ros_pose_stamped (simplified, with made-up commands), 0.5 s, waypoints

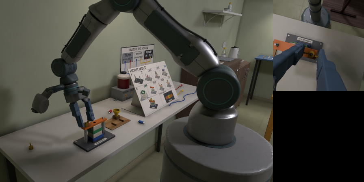R 456 275 115, -29 -13 -95, -21 97 -7, 38. Base. Camera -284 595 542, 73 -60 -33, -62 -78 5
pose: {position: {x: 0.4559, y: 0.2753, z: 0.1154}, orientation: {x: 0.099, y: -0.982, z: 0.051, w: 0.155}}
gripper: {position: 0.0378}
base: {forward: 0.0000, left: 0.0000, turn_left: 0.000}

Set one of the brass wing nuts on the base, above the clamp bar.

pose: {position: {x: 0.4618, y: 0.2762, z: 0.1137}, orientation: {x: -0.042, y: -0.986, z: 0.033, w: 0.159}}
gripper: {position: 0.0479}
base: {forward: 0.0001, left: 0.0000, turn_left: -0.001}
